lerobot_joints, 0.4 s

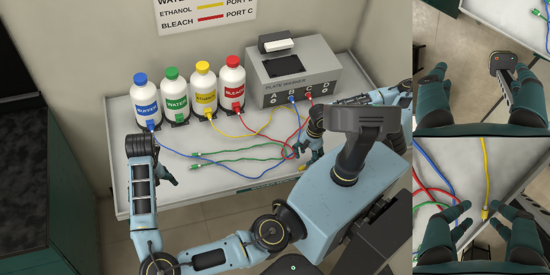R joints 55 78 -83 136 70 -72 -130, 308 -234 52, -2 11 -99, -99 -15 0, 32, tips 19 -24 131, 19 24 132, -19 24 131, -19 -24 131. L joints 101 77 -77 108 -80 112 -57, 410 366 316, 0 0 -100, 0 -100 0, 112, tips 19 66 131, 19 -66 131, -19 -66 131, -19 66 131. Torso joints 770. Base. Camera -165 574 1325, 50 -35 -79, -62 -79 -4
{"right_j1.pos": 55.0, "right_j2.pos": 78.2, "right_j3.pos": -82.5, "right_j4.pos": 135.6, "right_j5.pos": 69.6, "right_j6.pos": -71.8, "right_j7.pos": -130.0, "right_grip.pos": 28, "right_thumb_x.pos": 18.6, "right_thumb_y.pos": -23.8, "right_thumb_z.pos": 130.8, "right_index_x.pos": 18.6, "right_index_y.pos": 24.0, "right_index_z.pos": 131.5, "right_middle_x.pos": -18.6, "right_middle_y.pos": 23.8, "right_middle_z.pos": 131.5, "right_ring_x.pos": -18.6, "right_ring_y.pos": -24.1, "right_ring_z.pos": 131.3, "left_j1.pos": 100.6, "left_j2.pos": 76.7, "left_j3.pos": -76.9, "left_j4.pos": 107.8, "left_j5.pos": -80.0, "left_j6.pos": 111.5, "left_j7.pos": -56.7, "left_grip.pos": 100, "left_thumb_x.pos": 18.6, "left_thumb_y.pos": 66.1, "left_thumb_z.pos": 131.0, "left_index_x.pos": 18.6, "left_index_y.pos": -66.1, "left_index_z.pos": 131.0, "left_middle_x.pos": -18.6, "left_middle_y.pos": -66.1, "left_middle_z.pos": 131.0, "left_ring_x.pos": -18.6, "left_ring_y.pos": 66.1, "left_ring_z.pos": 131.0, "t1.pos": 770.3, "forward.pos": 0.0, "left.pos": 0.0, "turn_left.pos": 0.0}

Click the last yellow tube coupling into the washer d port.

{"right_j1.pos": 49.3, "right_j2.pos": 86.5, "right_j3.pos": -83.5, "right_j4.pos": 128.2, "right_j5.pos": 89.8, "right_j6.pos": -49.3, "right_j7.pos": -149.5, "right_grip.pos": 28, "right_thumb_x.pos": 18.6, "right_thumb_y.pos": -24.1, "right_thumb_z.pos": 131.2, "right_index_x.pos": 18.6, "right_index_y.pos": 23.9, "right_index_z.pos": 131.6, "right_middle_x.pos": -18.6, "right_middle_y.pos": 24.0, "right_middle_z.pos": 131.1, "right_ring_x.pos": -18.6, "right_ring_y.pos": -23.4, "right_ring_z.pos": 130.9, "left_j1.pos": 100.6, "left_j2.pos": 76.7, "left_j3.pos": -76.9, "left_j4.pos": 107.8, "left_j5.pos": -80.0, "left_j6.pos": 111.5, "left_j7.pos": -56.7, "left_grip.pos": 100, "left_thumb_x.pos": 18.6, "left_thumb_y.pos": 66.1, "left_thumb_z.pos": 131.0, "left_index_x.pos": 18.6, "left_index_y.pos": -66.1, "left_index_z.pos": 131.0, "left_middle_x.pos": -18.6, "left_middle_y.pos": -66.1, "left_middle_z.pos": 131.0, "left_ring_x.pos": -18.6, "left_ring_y.pos": 66.1, "left_ring_z.pos": 131.0, "t1.pos": 770.3, "forward.pos": 0.3, "left.pos": 0.1, "turn_left.pos": 0.0}
